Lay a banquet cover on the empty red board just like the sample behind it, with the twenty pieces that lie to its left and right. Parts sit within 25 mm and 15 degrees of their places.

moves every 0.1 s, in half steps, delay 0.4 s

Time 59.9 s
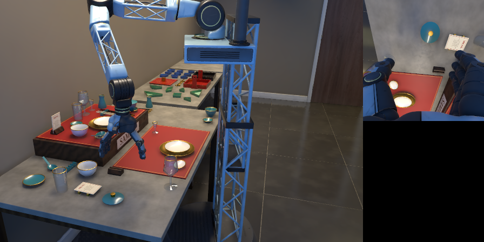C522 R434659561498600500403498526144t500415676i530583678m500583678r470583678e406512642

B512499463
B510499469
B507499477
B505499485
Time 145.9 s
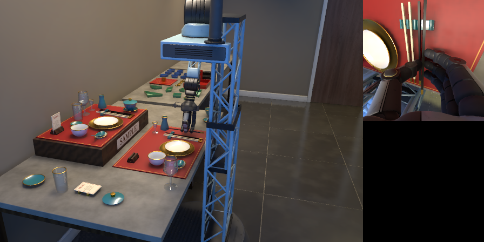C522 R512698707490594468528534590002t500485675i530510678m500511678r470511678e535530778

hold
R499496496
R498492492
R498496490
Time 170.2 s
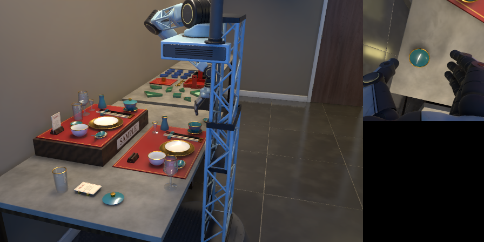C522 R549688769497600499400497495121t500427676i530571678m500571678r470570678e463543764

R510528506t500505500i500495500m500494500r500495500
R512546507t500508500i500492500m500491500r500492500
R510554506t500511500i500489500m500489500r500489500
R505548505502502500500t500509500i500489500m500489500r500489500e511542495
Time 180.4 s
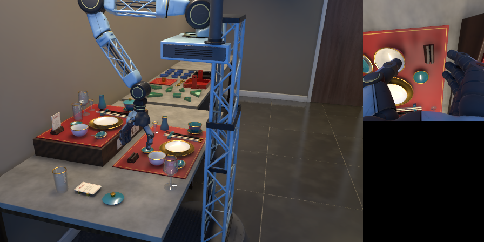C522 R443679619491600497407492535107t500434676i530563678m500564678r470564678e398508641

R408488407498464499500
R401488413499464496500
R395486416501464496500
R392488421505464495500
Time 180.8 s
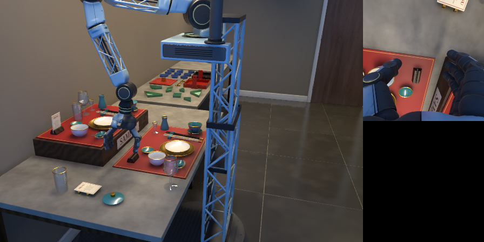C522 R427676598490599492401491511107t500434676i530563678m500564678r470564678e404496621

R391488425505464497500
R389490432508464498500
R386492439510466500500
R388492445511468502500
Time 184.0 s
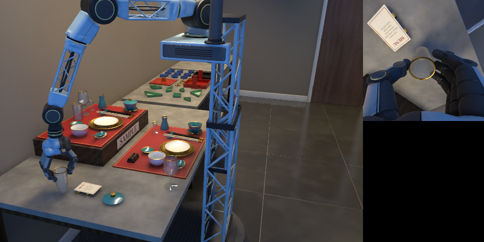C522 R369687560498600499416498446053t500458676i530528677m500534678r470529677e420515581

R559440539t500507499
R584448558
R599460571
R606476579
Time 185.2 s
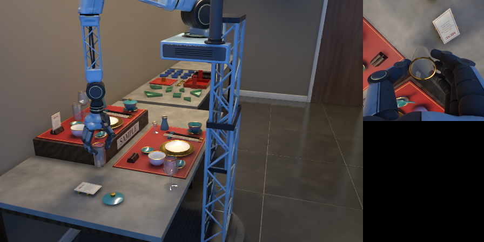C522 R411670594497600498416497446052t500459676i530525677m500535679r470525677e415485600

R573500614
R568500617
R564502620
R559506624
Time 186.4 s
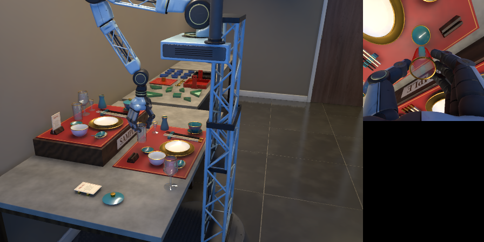C522 R450675666498600498416497446052t500459676i530525677m500535679r470525677e398502667

R500524502
R500510500502502500500
hold
hold
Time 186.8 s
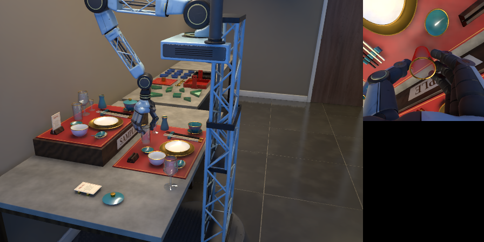C522 R452683675498600498416497446052t500459676i530524677m500535679r470525677e399510676

hold
R500502500t500505500m500491499
Rt500502500m500497500
Rt500499500m500501500
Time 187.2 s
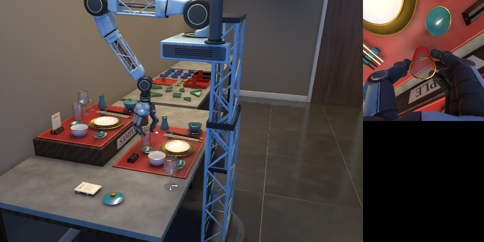C522 R452685675498600499415498447052t500459676i530524677m500535679r470525677e398514675

Ri500501500r500501500
Rt500499500i500502500m500501500r500502500
R500498500m500501500
R500482500t500497500i500504500m500503500r500504500
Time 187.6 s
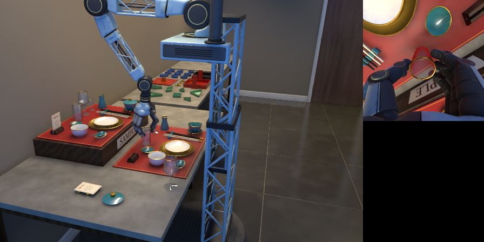C522 R452685675498600499415498447055t500458676i530525677m500536679r470525677e398514675

R500462498t500493499i500509500m500507499r500509500
R497434488t500488499i500516500m500509499r500516500
R496416474500498498500t500488500i500517501r500516501
R491420445497498495500t500494500
R485440413496500493500t500500501
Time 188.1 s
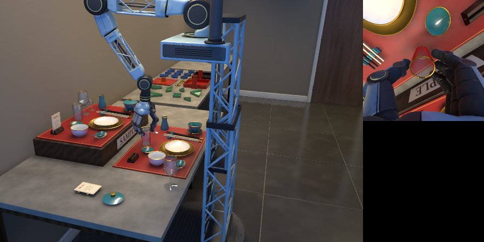C522 R452683675498600499415498447058t500456676i530528677m500538679r470528677e398513675

R479472388496500493500t500504500r500502500
R478500374494500493500t500504500
R477516370492500494500t500504500
R477522372491500496500t500504500
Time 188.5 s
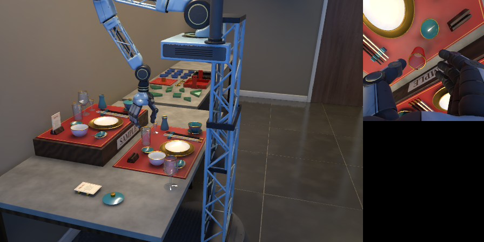C522 R451667667500600498416499446077t500445676i530545678m500545678r470545678e400496670

R475524370491500498500t500503500
R476524368492500500500
R476522368492500502500
R479522371
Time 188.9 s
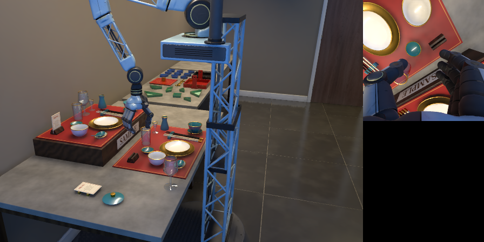C522 R446668638505600493416501446073t500450676i530546678m500546678r470546678e401491645

R477522372497500503500
R479522371497500505500
R480522377499500506500
R480520385
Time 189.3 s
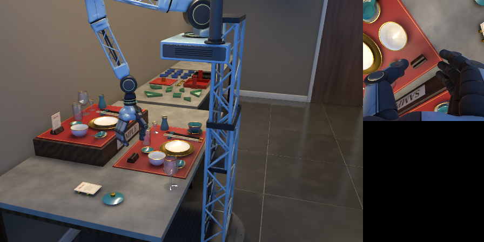C522 R441673611505599489415498447071t500451676i530546678m500546678r470546678e403494625

R482518393501500504500
R482516399503500505500
R483516405503500505500
R486516407505500505500
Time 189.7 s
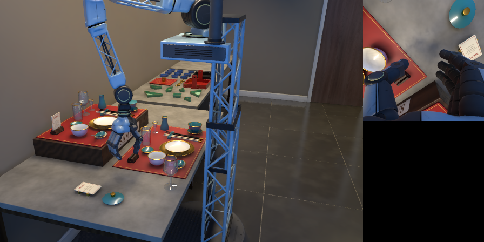C522 R437678585502599489416496447071t500451676i530546678m500546678r470546678e411496602

R485516413505500505500
R485514413505500503500
R486512417505500503500
R487512419505500503500
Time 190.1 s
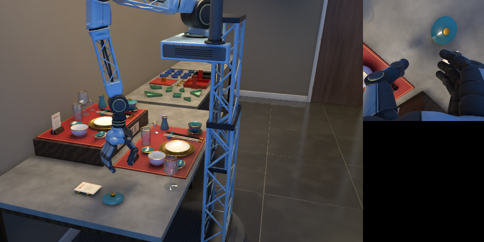C522 R433682565500600492416496447071t500451676i530546678m500546678r470546678e423497580

R489510431505500503500
R492508449505500503500
R496504474
hold
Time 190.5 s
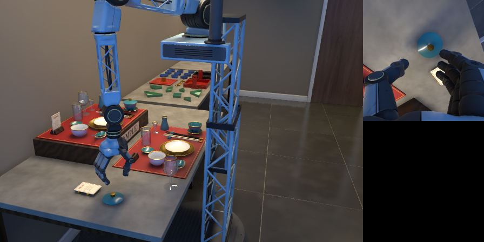C522 R430685547498600496416496446071t500451676i530546678m500546678r470546678e439500562

hold
hold
R501514504t500502500i500498500m500498500r500498500
R502530508t500505500i500495500m500495500r500495500
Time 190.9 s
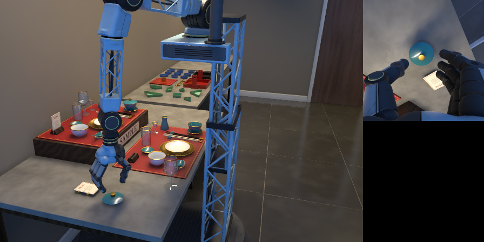C522 R429686540497600498416497446071t500451676i530546678m500546678r470546678e447502555

R500546510t500509500i500491500m500491500r500491500
R500552508t500511500i500489500m500489500r500489500
R501546504t500512500i500488500m500488500r500488500
R503536503t500512500i500488500m500488500r500488500
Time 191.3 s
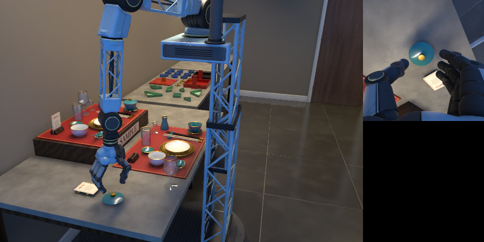C522 R429689541497600498416497446068t500453676i530544678m500544678r470544678e446505555

R500524500t500512500i500488500m500489500r500488500
R500516502t500512500i500488500m500489500r500488500
R500508500t500512500i500488500m500488500r500488500
Rt500512500i500494500m500489500r500494500
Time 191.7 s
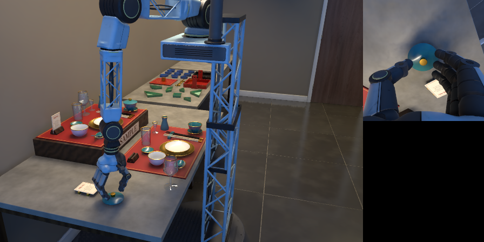C522 R429698542497600498416497446043t500465676i530531678m500531678r470531678e445514555

Rt500506500i500494500m500494500r500494500
Rt500507499i500496499m500500499r500496499
Rt500505499i500499500m500496499r500499500
Rt500506498i500499499m500494498r500499499
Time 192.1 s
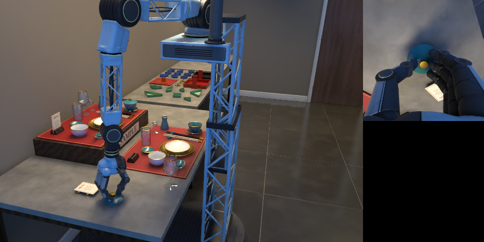C522 R430700542497600498416497446022t500475677i530518679m500521679r470518678e444516555

Rt500509497i500497499m500491498r500497499
Rt500511496i500496498m500491497r500496498
Rm500491497
Rm500491497
Ri500499500
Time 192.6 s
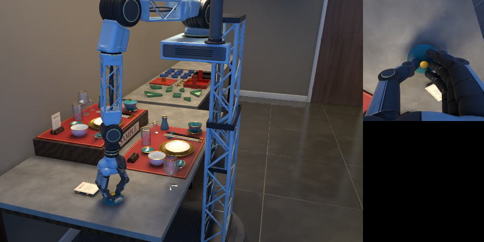C522 R430700542497600498416497446018t500480676i530514678m500521679r470514677e444516555

Rm500490497
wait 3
R498486500
R499462502
R498426507
R497398515
R491380531500502500500
R486380551
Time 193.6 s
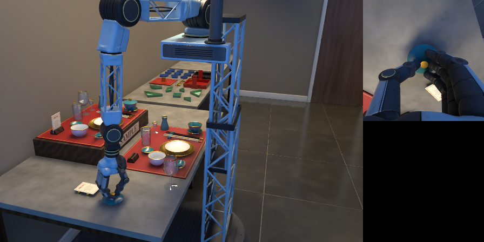C522 R430699542497600498416497446017t500481675i530511677m500521679r470512676e444515556

R477390576500504500500
R474406595502506500500
R472426612501506498500
R471446620501506498500
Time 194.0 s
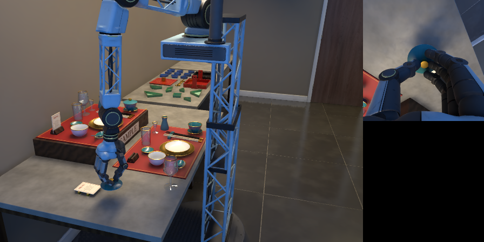C522 R428677547496600497415496447016t500481675i530511677m500521679r470512676e443490562

R472466624502508500500
R478478623500508500500
R486488619500508500500
R488496620501508498500e442496607
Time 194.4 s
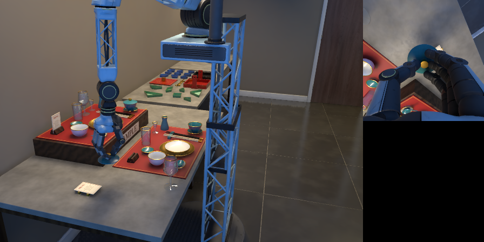C522 R423660563496600498414496450016t500481675i530511677m500521679r470512676e437476575

R494504619501508498500e444504608
R496506618500508500500e449508611
R504508618500508500500e455510610
R508508619500508500500
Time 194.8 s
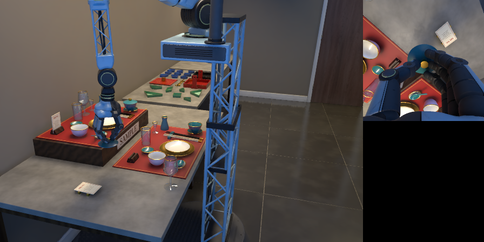C522 R418655591496600498411496455016t500481675i530511677m500521679r470512676e421470602

R514510618500508500500
R520510619502508500500
R528508617502508500500
R536508617500508500500
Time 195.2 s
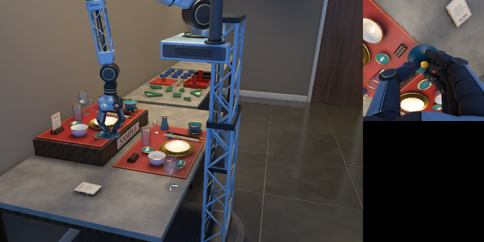C522 R418656613496600498409496459016t500481675i530511677m500521679r470512676e413471619

R545510617500510500500
R553510617500510500500
R562510613500510500500
R570510609500510500500
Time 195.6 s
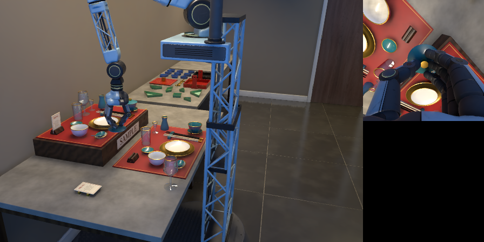C522 R422658640496600499406496465016t500481675i530511677m500521679r470512676e406475650

R579510604502510500500
R586508601502510500500
R595510594500510500500e532538632
R602510590500510500500e542540638
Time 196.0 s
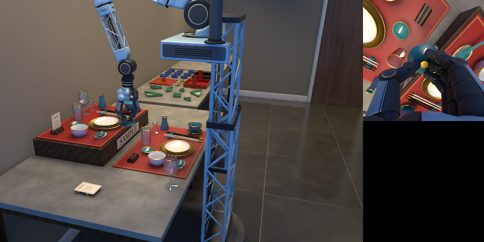C522 R432660661496600499404496471016t500481675i530511677m500521679r470512676e405478670

R608510587500508498500t500507498m500488496r500499500e550544630
R612510580501508498500e554544623
R616510571502510500500e559550617
R621510565500510500500e564552610
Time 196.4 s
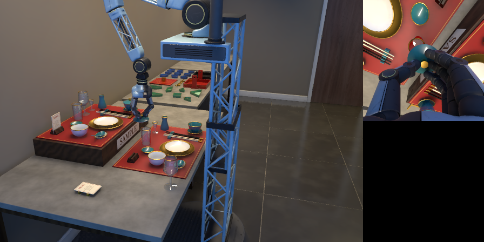C522 R452662685496600499402496479016t500481675i530511677m500521679r470512676e412488704

R622510561500508500500e573552608
R623510557502508500500e581548606
R623510550502508500500e590550600
R624510546500508498500e596544592
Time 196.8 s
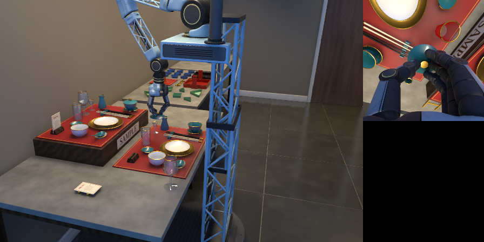C522 R475664701496600499401496485016t500481676i530511677m500521679r470511676e424497729

R623514540500508498500e598548583
R618520537501506498500
R597542526502504500500
R568562517500504500500
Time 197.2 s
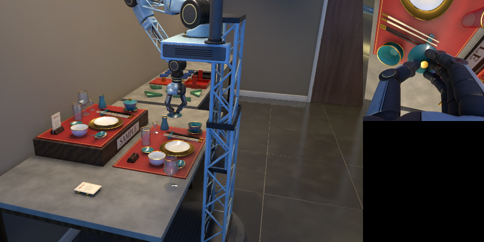C522 R500666712496600500401496491016t500481676i530511677m500521679r470511676e443507751

R535566508
R514554505
R502538500501500498500
R500526500
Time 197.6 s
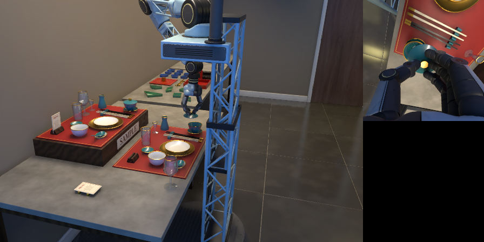C522 R523673719496600500400496495016t500481676i530511677m500521679r470511676e461521764

R500512500
hold
Rt500509496i500499500m500490497
hold
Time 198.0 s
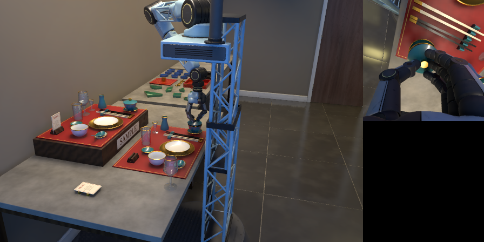C522 R526683720497600500400497496016t500481676i530511677m500521679r470511676e462530764

Rt500507497m500492498
R500504500t500502499m500497499
Rt500499500i500501500m500500499
R498504500i500502500m500501500r500501500
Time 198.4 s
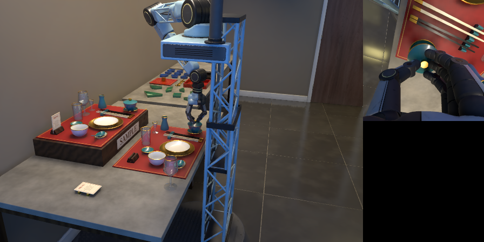C522 R526684720497600500400497496016t500481675i530510677m500521679r470511676e462531764

Rt500499500m500501500r500502500
Rt500498500i500503500
R498500499t500496500i500504500m500503500r500504500
R496486499t500492501i500510501m500507500r500510501
R488468495t500488500i500513501m500510499r500514501
R458458481t500488500i500515501m500510499r500515501
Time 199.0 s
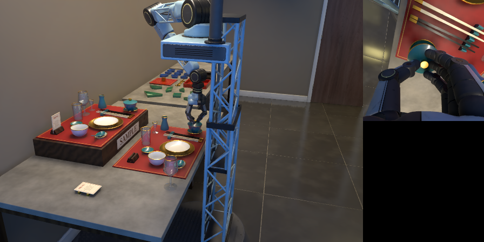C522 R526684720497600500400497496019t500480675i530512676m500522679r470511676e462531764

R424460467500502502500t500488500i500514501m500509500r500514501
R396468453t500489500i500514501m500510500r500514501
R384474444500502500500t500489500i500513500m500510500r500513500
R379478435498502500500t500488500i500513500m500511500r500513500
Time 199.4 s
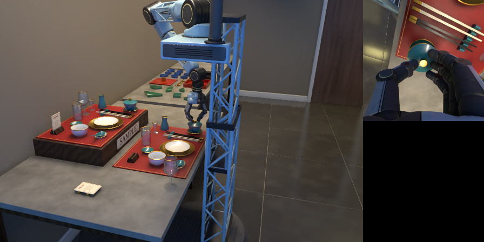C522 R524680719497600500400497496035t500472676i530522677m500530678r470522677e458525762

R380482428498504500500t500488500i500512500m500512500r500512500
R385486425t500487500i500512500m500512500r500512500
R388486420500504500500t500487500i500512500m500512500r500512500
R394488412t500487500i500512500m500512500r500512500
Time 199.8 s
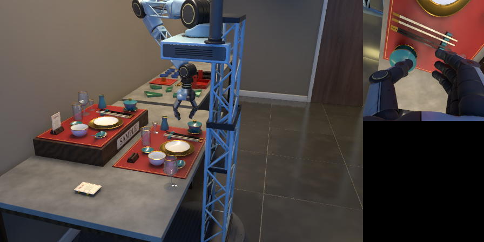C522 R506674711496600500400496497056t500461676i530537678m500540678r470537678e444518752

R399488407500504500500t500488500i500512500m500512500r500512500
R410488400t500488500i500511500m500512500r500512500e438470389
R417488395498504500500t500488500i500511500m500511500r500511500e446470388
R431490387t500492500m500506500e449478383
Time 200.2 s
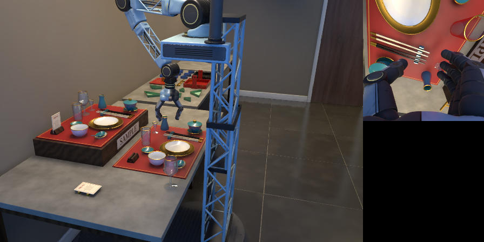C522 R479671693497600500400497500087t500445676i530553678m500555678r470553678e419507725

R443490382500504502500m500502500e452484378
R459490374500504500500e459490374
R473490371498504500500
R490490367498504500500
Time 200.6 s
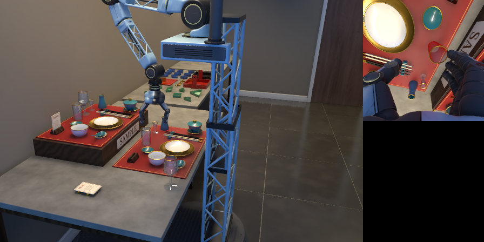C522 R461668672498600500400498503115t500431676i530567678m500569678r470567678e407501700

R504488365
R520488363500504500500
R531490365e493520376
R543490370498504500500e498524383
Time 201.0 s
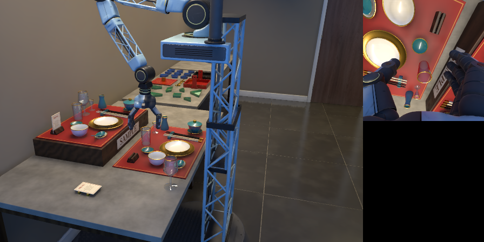C522 R453666646498600500400498506118t500429676i530569678m500570678r470569678e400500673

R552490376e504524382
R561488378498502500500e512524378
R569490378500502500500e516526379
R575490383500504498500
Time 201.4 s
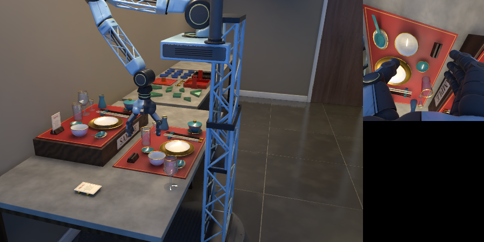C522 R458664617498600501400498509118t500429676i530569678m500570678r470569678e398503646

R576490387
R577492395498502500500
R573494404498502500500
R557504431e527532432
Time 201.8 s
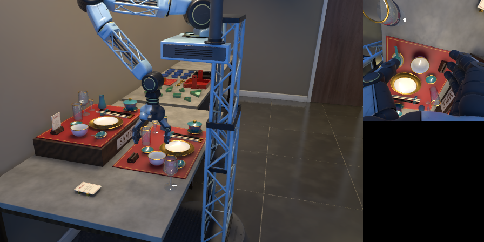C522 R471662592498600501401497511118t500429676i530569678m500570678r470569678e402508619

R537510456
R516510482
R505504495
hold
